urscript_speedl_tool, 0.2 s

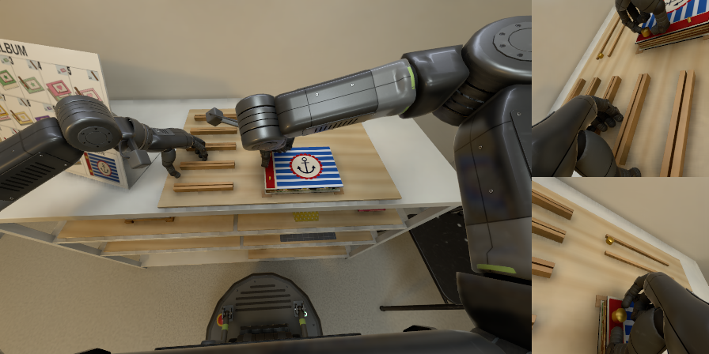R 16 378 333, 0 100 1, 36 -1 93, 17, tips 17 25 107, 17 68 108, 6 44 69, -10 41 61, -21 40 55. L -208 388 309, 1 100 1, -67 1 -74, 69, tips 15 -5 124, 21 -90 125, 4 -89 125, -13 -89 122, -27 -92 108. Base. Head -3 47. Camera 1270, 1 82 57, 100 -1 0

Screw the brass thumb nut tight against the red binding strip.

speedl(in_tool([0.007, 0.000, -0.006, 0.00, 0.00, -0.26]), a=5) # right
rq_move(212) # right
set_thumb([0.000, 0.000, 0.000]) # right
set_index([0.000, 0.000, 0.000]) # right
set_middle([0.000, -0.004, 0.019]) # right
set_ring([0.001, 0.001, 0.003]) # right
set_little([0.002, -0.003, 0.008]) # right
speedl(in_tool([0.000, 0.000, 0.000, 0.00, 0.00, 0.00]), a=5) # left
rq_move(73) # left
set_thumb([-0.003, 0.005, 0.005]) # left
set_index([0.000, 0.000, 0.000]) # left
set_middle([0.000, 0.000, 0.000]) # left
set_ring([0.000, 0.000, 0.000]) # left
set_little([0.000, 0.000, 0.000]) # left
set_base([0.000, 0.000, 0.00])
set_head([0.00, 0.00])
